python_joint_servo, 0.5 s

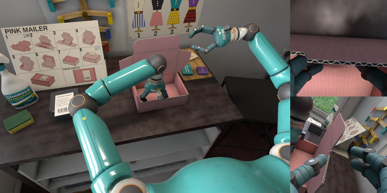R joints 94 68 -33 74 144 -66 -1, 626 -144 247, 16 97 -16, 82 -5 56, 36, tips 0 -27 145, 12 27 146, -12 26 147. L joints 114 48 -62 97 91 -100 -14, 513 52 20, 6 -1 -100, -2 100 -1, 50, tips 0 34 146, 12 -33 147, -12 -33 146. Torso joints 369. Base. Camera 3 216 662, 64 -15 -75, -22 -98 1
right.servo_j([1.639, 1.183, -0.573, 1.283, 2.507, -1.148, -0.016])
right.gripper.move(0.036)
right.move_thumb(0.000, -0.027, 0.145)
right.move_index(0.012, 0.027, 0.146)
right.move_middle(-0.012, 0.026, 0.147)
left.servo_j([1.983, 0.831, -1.090, 1.701, 1.595, -1.740, -0.242])
left.gripper.move(0.050)
left.move_thumb(0.000, 0.034, 0.146)
left.move_index(0.012, -0.033, 0.147)
left.move_middle(-0.012, -0.033, 0.146)
torso.move(0.369)
base.move(0.000, 0.000, 0.000)

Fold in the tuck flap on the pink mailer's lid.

right.servo_j([1.635, 1.165, -0.554, 1.281, 2.487, -1.140, 0.016])
right.gripper.move(0.037)
right.move_index(0.012, 0.026, 0.146)
right.move_middle(-0.012, 0.027, 0.148)
left.servo_j([1.974, 0.824, -1.105, 1.704, 1.580, -1.736, -0.240])
left.gripper.move(0.059)
left.move_thumb(0.000, 0.037, 0.146)
left.move_index(0.012, -0.045, 0.149)
left.move_middle(-0.012, -0.032, 0.147)
torso.move(0.368)
